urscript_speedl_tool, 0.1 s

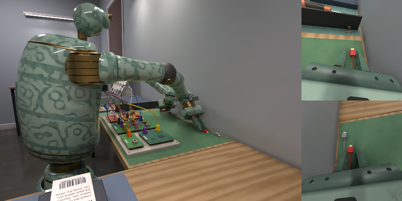R 261 305 826, 39 69 -61, -84 0 -54, 28. L 92 306 1200, -18 61 77, 97 0 23, 30. Base. Camera 1121, 0 20 98, 100 -1 0

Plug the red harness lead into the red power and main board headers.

speedl(in_tool([0.019, 0.004, 0.037, -0.03, 0.32, -0.01]), a=5) # right
rq_move(189) # right
speedl(in_tool([0.000, 0.000, 0.000, 0.00, 0.00, 0.00]), a=5) # left
rq_move(186) # left
set_base([0.000, 0.000, 0.00])
